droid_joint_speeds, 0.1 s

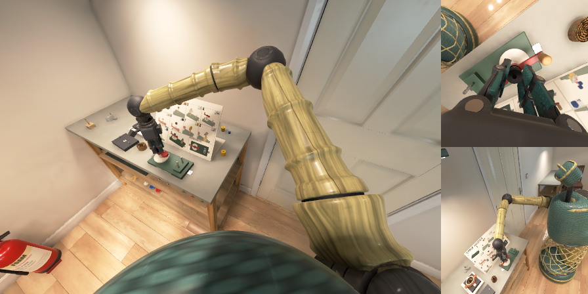R joints 109 6 66 90 110 70 -16, 706 191 101, -1 -1 -100, 100 5 -1, 25. Torso joints 584. Base. Camera 130 -17 634, 69 -14 -71, -20 -98 0

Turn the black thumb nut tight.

[0.23, -0.15, -0.31, -0.05, 0.36, -0.18, 1.76, 0.86, 0.001, 0.000, 0.000, 0.00]
